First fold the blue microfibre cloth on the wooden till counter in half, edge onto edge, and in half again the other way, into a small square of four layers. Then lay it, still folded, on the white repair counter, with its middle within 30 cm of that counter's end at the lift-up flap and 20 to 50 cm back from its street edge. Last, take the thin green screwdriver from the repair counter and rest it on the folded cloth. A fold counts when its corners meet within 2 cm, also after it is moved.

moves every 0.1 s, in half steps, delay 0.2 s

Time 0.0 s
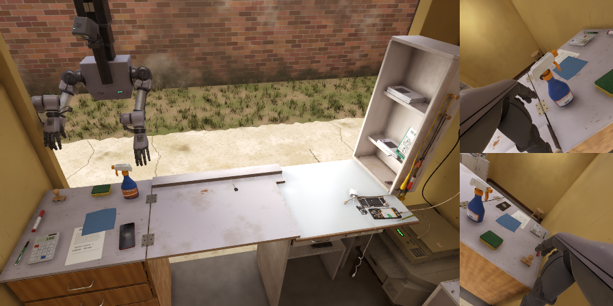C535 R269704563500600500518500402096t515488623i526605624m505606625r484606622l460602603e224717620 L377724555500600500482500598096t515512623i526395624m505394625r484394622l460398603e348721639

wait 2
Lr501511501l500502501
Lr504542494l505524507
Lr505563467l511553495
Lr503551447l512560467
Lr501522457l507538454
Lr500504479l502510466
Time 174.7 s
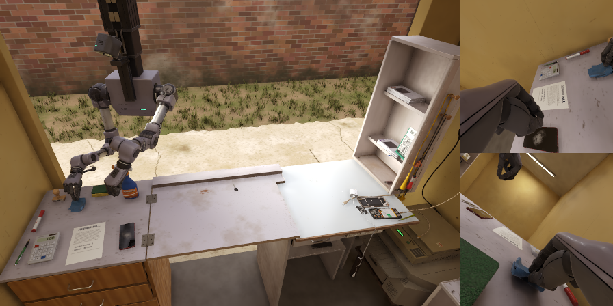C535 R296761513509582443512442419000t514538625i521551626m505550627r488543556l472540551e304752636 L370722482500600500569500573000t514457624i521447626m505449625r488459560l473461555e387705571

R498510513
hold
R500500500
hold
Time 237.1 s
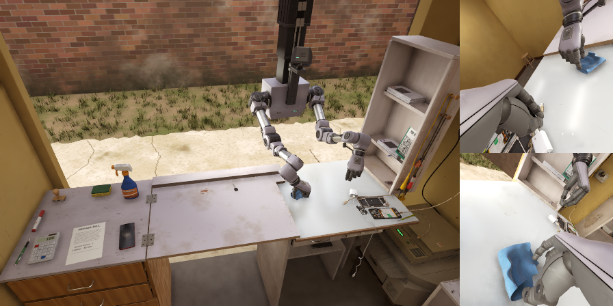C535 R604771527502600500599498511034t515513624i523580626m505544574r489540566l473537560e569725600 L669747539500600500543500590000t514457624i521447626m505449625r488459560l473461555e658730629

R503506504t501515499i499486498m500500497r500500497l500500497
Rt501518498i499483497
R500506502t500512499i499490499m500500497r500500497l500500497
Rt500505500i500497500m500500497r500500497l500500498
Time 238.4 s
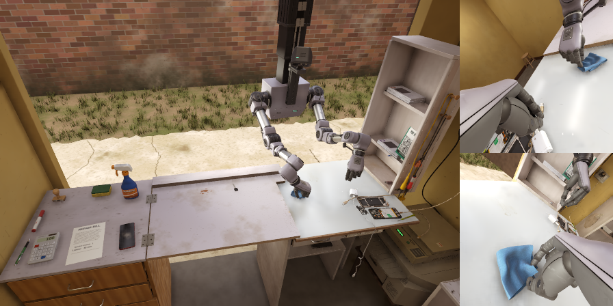C535 R604771527502600500599498511007t516531623i522562624m505544568r488541560l473538555e569725601 L669747539500600500543500590000t514457624i521447626m505449625r488459560l473461555e658730629

Rm500500497r500501497l500501498
Rm500501498l500501498
Rt500508498i499493498m500501498
Rt500509497i499492497r500500499
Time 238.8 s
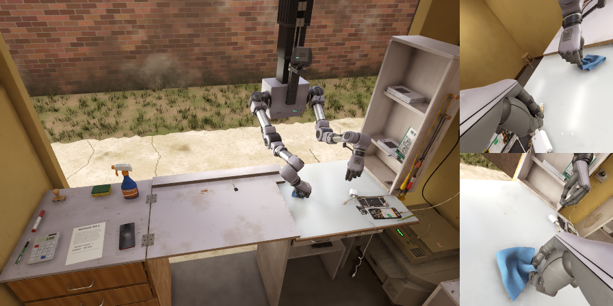C535 R605771527502600500599498511000t516540621i521553622m505544565r488542558l472540553e569724600 L669747539500600500543500590000t514457624i521447626m505449625r488459560l473461555e658730629

Rt501509497
Rt501510497i499491496
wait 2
R500500500
R500496500
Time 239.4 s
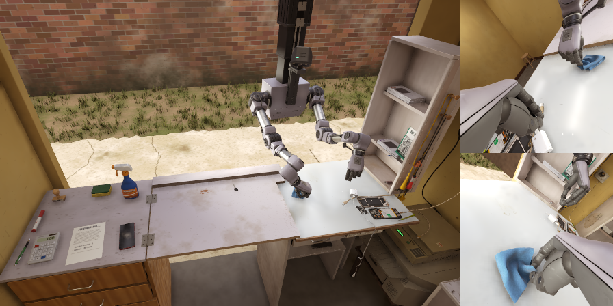C535 R605771527502600500599498511000t515541622i521553623m505545563r488543556l472540551e569724600 L669747539500600500544500590000t514457624i521447626m505449625r488459560l473461555e658730629

R500494500t501505498i499494498m500499502r500499502l500499501
R500492500t500497501i500502501m500499506r500499505l500499504
Rt500492502i500507502m500497509r500498509l501497506
R500498500t501492502i501508502m500499508r500498507l500498507
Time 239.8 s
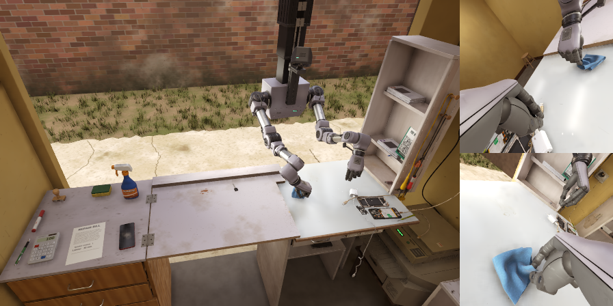C535 R605770527502600500599498511000t515540622i521553623m505544564r488542557l472540552e569724600 L669747539500600500543500590000t514457624i521447626m505449625r488459560l473461555e658730629

R500498500t500494502m500500506r500499505
R500496500
R500492500t500499500r500500501
R500488500
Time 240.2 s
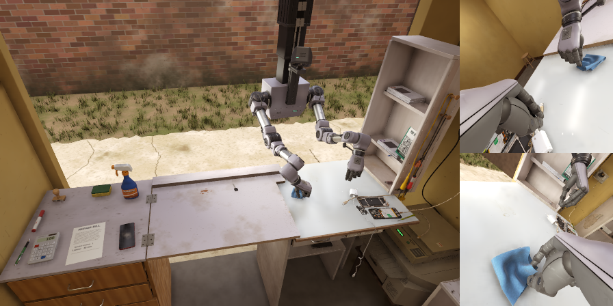C535 R605770527502600500599498511004t515532624i522561625m505543574r489540566l473537559e569724600 L669747539500600500543500590000t514457624i521447626m505449625r488459560l473461555e658730629

R500482500
R500478500
R500474500
R500470498
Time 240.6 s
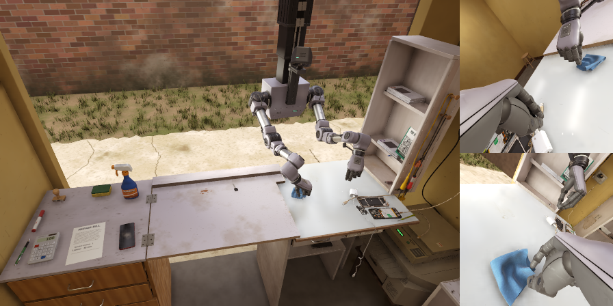C535 R605766527502600500599498511005t515532624i522561625m505543574r489540566l473538560e569724600 L669747539500600500543500590000t514457624i521447626m505449625r488459560l473461555e658730629

R500466498
R499462496
R501458496
R501462496
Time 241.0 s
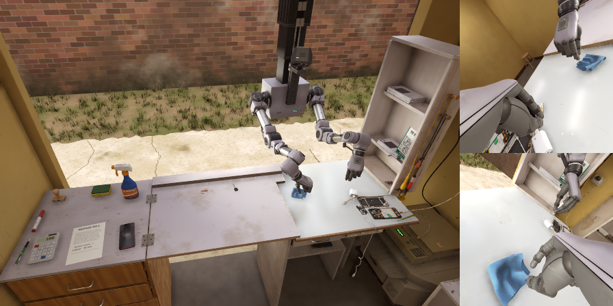C535 R605759527502600500599498511005t515532624i522561625m505543574r489540566l473538560e569721599 L669747539500600500543500590000t514457624i521447626m505449625r488459560l473461555e658730629

R502478498
hold
hold
hold
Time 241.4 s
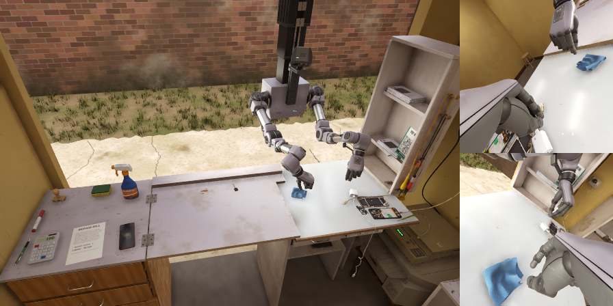C535 R605754526502600500599498511005t515532624i522561625m505543574r489540566l473538560e570719598 L669747539500600500543500590000t514457624i521447626m505449625r488459560l473461555e658730629

R495476505501506496500 L500476500
R488448511500512492500 L500448500
R481420514500520488500 L500418498
R479404519499526486500 L500402500
R478396521501528484500 L500394500
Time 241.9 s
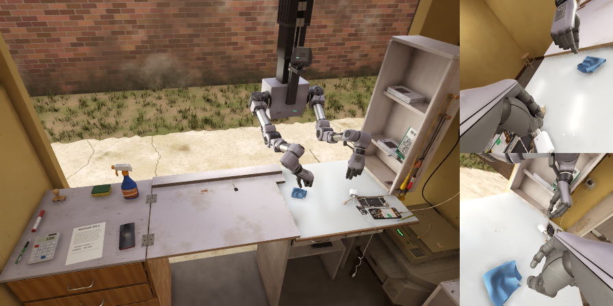C535 R604749527505600500600495507005t515532624i522561625m505543574r489540566l473538560e568722599 L669742539500600500543500590000t514457624i521447626m505449625r488459560l473461555e659727628

R480400521501526484500 L500400500
R481416518501522487500 L500414500
R486440513500516492500 L500438500
R493468508501508494500 L500466500
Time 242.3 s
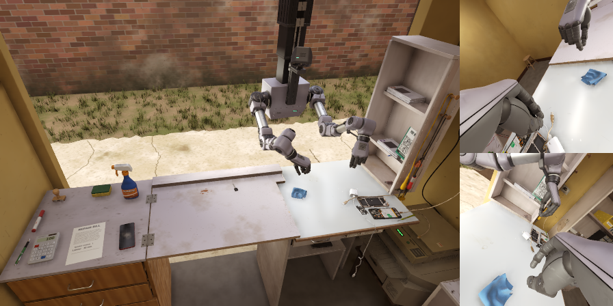C535 R600726532517599496598483487005t515532624i522561625m505543574r489540566l473538560e561727600 L669719539500600500543500590000t514457624i521447626m505449625r488459560l473461555e661712623

hold
hold
hold
hold
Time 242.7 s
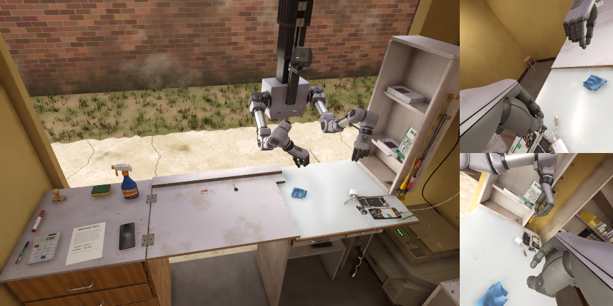C535 R598720533520598496596480481005t515532624i522561625m505543574r489540566l473538560e559727599 L669713539500600500544500590000t514457624i521447626m505449625r488459560l473461555e661709622

B500500495
B500500485
B500500473
B500500462
B500500452
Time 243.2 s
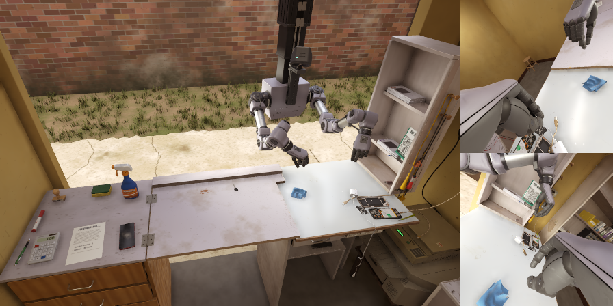C535 R596720533520598496596480480005t515532624i522561625m505543574r489540566l473538560e558727600 L666713538500600500545500589000t514457624i521447626m505449625r488459560l473461555e660709621

B500500442
B500500435
B500500428
B500500422
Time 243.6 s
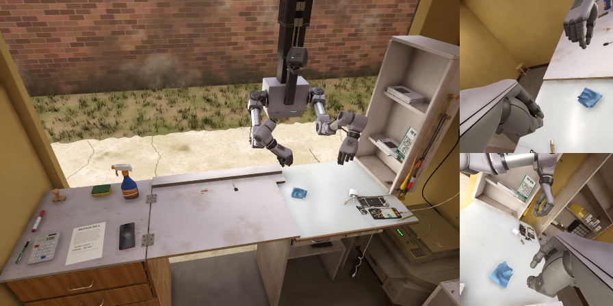C535 R574720535519598493592480468005t515532624i522561625m505543574r489540566l473538560e545727606 L644713531500600500556500583000t514457624i521447626m505449625r488459560l473461555e649709614

B500500420
B500500417
R500500500 Li500504499 B499500416
Lt501496499 B499500418
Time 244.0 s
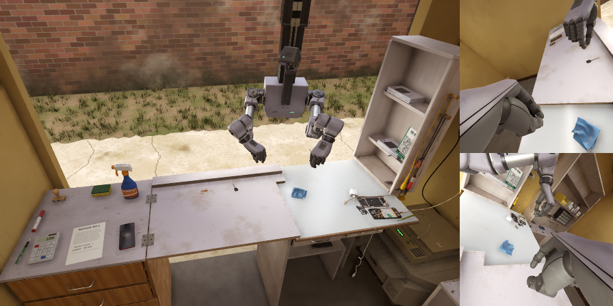C535 R534720546517598488582480446005t515532624i522561625m505543574r489540566l473538560e521727625 L601713525500600500575500566000t514457624i521447626m505449625r488459560l473461555e623709604

B500500421
L503500500i500503499 B500500425
B500500430
B500500437
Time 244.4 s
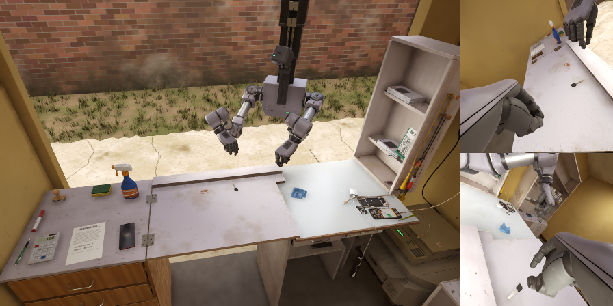C535 R499720566514598485567480428005t515532624i522561625m505543574r489540566l473538560e505727645 L559713530500600500588500547000t515457624i521448626m505449625r488459560l473461555e600709601

Lt500497499 B500500445
B500500455
B500500464
B500500474
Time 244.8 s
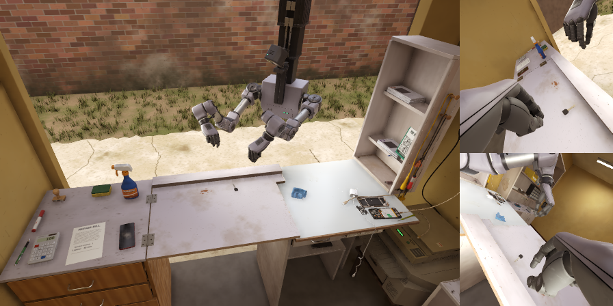C535 R478720584511598483554480419005t515532624i522561625m505543574r489540566l473538560e498727658 L532713538500600500595500532000t515457624i521447626m505449625r488459560l473461555e586709602

B500500486
hold
hold
hold
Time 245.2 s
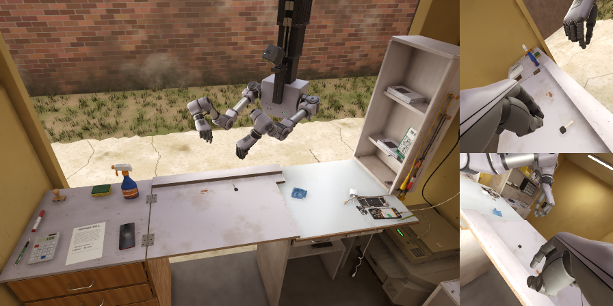C535 R469720594510598482548480415005t515532624i522561625m505543574r489540566l473538560e495727667 L520713544500600500597500525000t514457624i521448626m505449625r488459560l473461555e578709604

hold
hold
R500504500 L500504500
R500514500e500514500 L500514500e500514500
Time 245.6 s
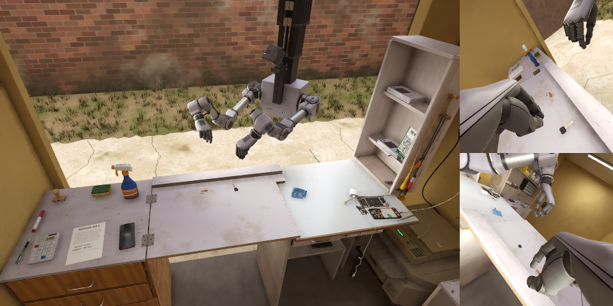C535 R470720594510598482548480415005t515532624i522561625m505543574r489540566l473538560e495727666 L520713544500600500597500525000t514457624i521448626m505449625r488459560l473461555e579709603

R500530500e500530500 L500528500e500530500
R500544500e500544500 L500544500e500542500
R500552500e501550503 L500552500e500550500
R500554500e501552503 L500556500e501554503
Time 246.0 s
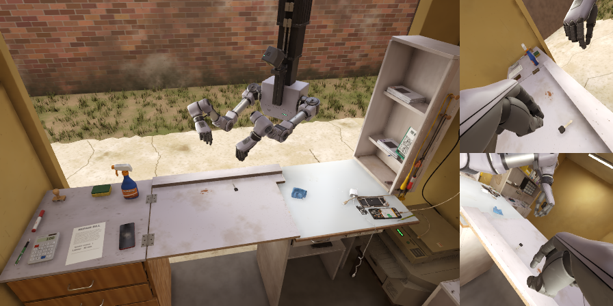C535 R470725594510598482548480415005t515532624i522561625m505543574r489540566l473538560e495730666 L520717544500600500597500525000t514457624i521448626m505449625r488459560l473461555e579712604

R500552500e501550503 L500552500e501552503
R500546500e500546500 L500544500e500544500
R500544500e500544500 L500542500e500544500
R500544500e500544500 L500544500e500544500
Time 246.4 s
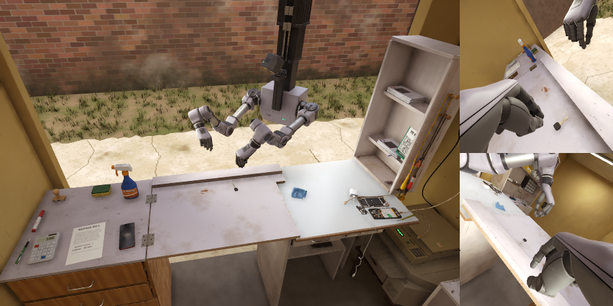C535 R470736594510598482548480415005t515532624i522561625m505543574r489540566l473538560e496741667 L520728544500600500597500525000t514457624i521448626m505449625r488459560l473461555e579723604

R500542500e500542500 L500542500e500542500
R500542500e500544500 L500542500i500502499e500542500
R500538500e498540499 L500538500e500540500
R500528500e497532496 L500528500e499532497
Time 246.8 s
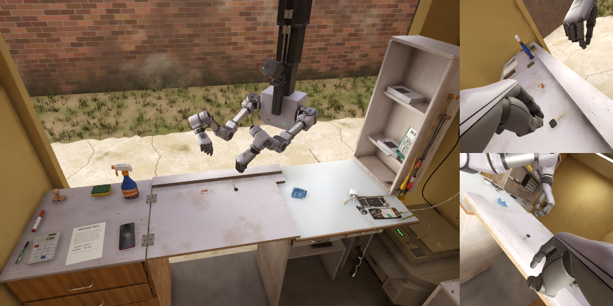C535 R470745594510598482548480415005t515532624i522561625m505543574r489540566l473538560e496750667 L520737544500600500597500525000t514457624i521448626m505449625r488459560l473461555e579732604

hold
hold
Li500503499
hold
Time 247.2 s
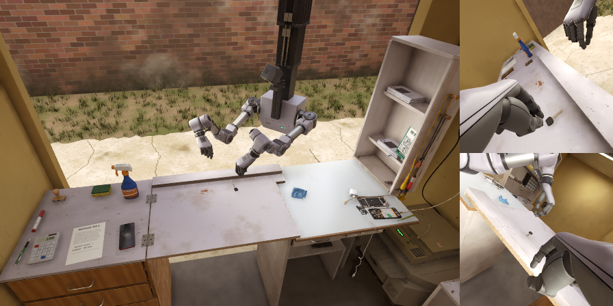C535 R470749594510598482548480415005t515532624i522561625m505543574r489540566l473538560e495756666 L520742544500600500597500525000t514457624i521447626m505449625r488459560l473461555e578739603

hold
hold
Lt500503501i501494502m500503497r500500501
Lt499521503i502479504m500510484
Lt497535503i503464502m500513466r500501503l500501501
